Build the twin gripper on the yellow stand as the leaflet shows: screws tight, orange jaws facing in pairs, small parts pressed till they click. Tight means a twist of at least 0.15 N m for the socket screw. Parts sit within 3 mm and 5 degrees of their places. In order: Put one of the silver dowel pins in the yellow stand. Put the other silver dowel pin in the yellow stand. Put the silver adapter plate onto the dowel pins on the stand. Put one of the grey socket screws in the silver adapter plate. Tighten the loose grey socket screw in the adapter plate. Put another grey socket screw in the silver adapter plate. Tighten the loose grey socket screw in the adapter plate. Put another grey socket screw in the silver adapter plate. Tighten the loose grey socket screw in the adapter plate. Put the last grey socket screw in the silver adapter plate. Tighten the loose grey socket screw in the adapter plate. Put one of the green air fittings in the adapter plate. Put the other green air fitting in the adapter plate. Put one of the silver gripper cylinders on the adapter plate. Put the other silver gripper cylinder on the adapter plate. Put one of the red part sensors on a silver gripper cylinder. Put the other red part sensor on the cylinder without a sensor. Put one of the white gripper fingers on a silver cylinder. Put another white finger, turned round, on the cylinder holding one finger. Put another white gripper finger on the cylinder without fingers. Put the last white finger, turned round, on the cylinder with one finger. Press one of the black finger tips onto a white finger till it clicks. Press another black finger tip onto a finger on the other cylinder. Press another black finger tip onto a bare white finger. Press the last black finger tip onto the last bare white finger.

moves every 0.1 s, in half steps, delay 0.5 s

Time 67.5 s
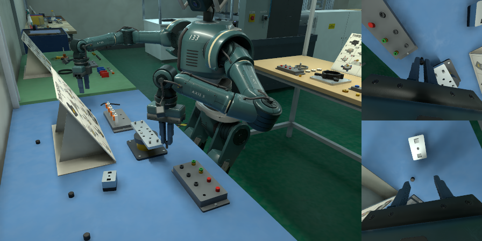C525 R380614587500600500509500600058e428555645 L487610452500600500405501532012e555578435

L451504573502460501500e426468518
L464520553500470500500e448476515
L479530527500484500500e476496509
L492532509502494501500e497510505
L500520500502498501500e506508500
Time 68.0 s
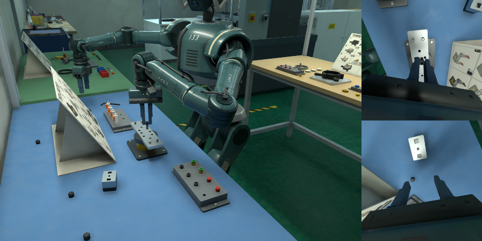C525 R380614587500600500509500600058e428555645 L470605476500600500401500489012e525575436

hold
hold
hold
L500500500
hold
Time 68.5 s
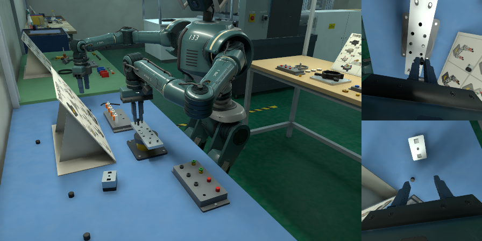C525 R380614587500600500509500600058e428555645 L460609491501600500407501462012e513571440

L500502500
L502508499
L504516499
L502522499
L502522499
L500522500
L500520500
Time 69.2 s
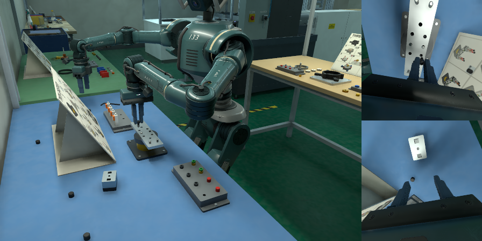C525 R380614587500600500509500600058e428555645 L460611491500600500408501462012e513571440

L500512500
hold
hold
L498500501502544499500
L498500501502588499500
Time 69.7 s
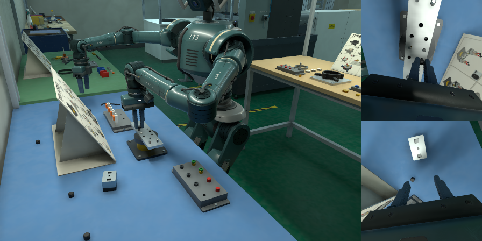C525 R380614587500600500509500600058e428555645 L461617491501600501408501462012e515574440

L498500501500606500500
L498500501501606502500
L498500501501606502500
L500500500500606500500e500484494
L500500500500606500500
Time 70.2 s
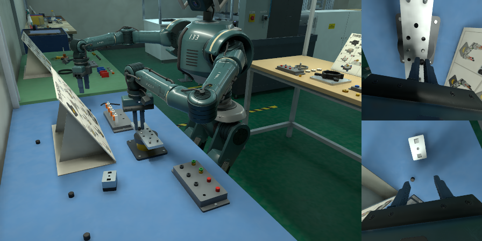C525 R380614587500600500509500600058e428555645 L461618491501600501401501484012e515574440

L500500500502606499500
L500500500502606499500
L500500500501606502500
L500500500501606502500
L500500500500606500500e499484496
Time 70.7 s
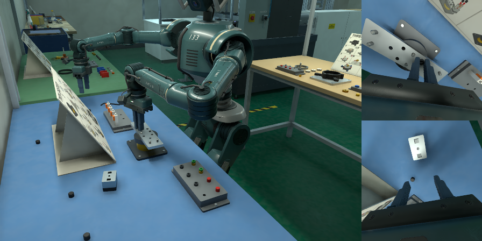C525 R380614587500600500509500600058e428555645 L461618491501600501433500574012e515571439

L499500498500606500500
L499500498500606500500
L499500498500604500500
L499500498500606500500
L499500498500608500500
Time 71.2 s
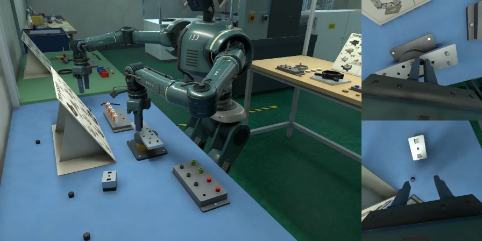C525 R380614587500600500509500600058e428555645 L461618491501600501526499597012e515569439

L499500498500606500500
L498500499501606502500
L498500499501606502500e499486498
L498500499501606502500
L498500499501606502500
